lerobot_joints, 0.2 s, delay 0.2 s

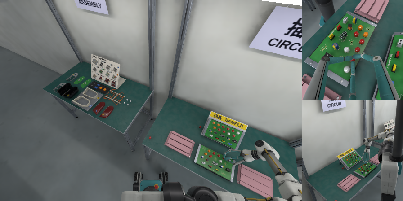R joints 94 100 -119 84 126 -73 -1, 277 -601 800, 6 54 -84, 89 -41 -20, 8, tips 0 -7 195, 9 1 197, -13 9 198. Torso joints 366. Base. Camera 68 -9 1882, 59 1 -81, 0 -100 -1
{"j1.pos": 93.8, "j2.pos": 99.7, "j3.pos": -118.6, "j4.pos": 84.2, "j5.pos": 126.3, "j6.pos": -72.6, "j7.pos": -1.0, "grip.pos": 5, "thumb_x.pos": 0.0, "thumb_y.pos": -6.7, "thumb_z.pos": 195.2, "index_x.pos": 9.0, "index_y.pos": 0.9, "index_z.pos": 196.9, "middle_x.pos": -12.9, "middle_y.pos": 8.8, "middle_z.pos": 198.2, "t1.pos": 365.6, "forward.pos": 0.0, "left.pos": 0.0, "turn_left.pos": 0.0}

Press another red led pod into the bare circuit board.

{"j1.pos": 93.4, "j2.pos": 99.5, "j3.pos": -119.4, "j4.pos": 84.6, "j5.pos": 126.8, "j6.pos": -71.9, "j7.pos": -1.2, "grip.pos": 24, "thumb_x.pos": 0.0, "thumb_y.pos": 18.1, "thumb_z.pos": 184.9, "index_x.pos": -25.7, "index_y.pos": -15.2, "index_z.pos": 177.5, "middle_x.pos": 27.9, "middle_y.pos": -16.0, "middle_z.pos": 175.4, "t1.pos": 364.7, "forward.pos": -0.1, "left.pos": 0.0, "turn_left.pos": 0.0}
